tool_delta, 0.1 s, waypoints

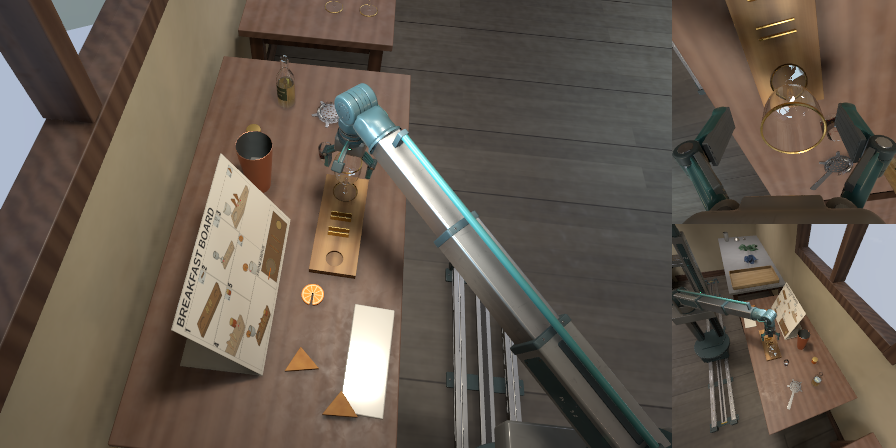R 74 1062 784, -1 100 -1, -95 -1 32, 94. Base. Camera 2046, 3 86 51, 100 -4 0

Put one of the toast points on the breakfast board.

R594468521494506433500
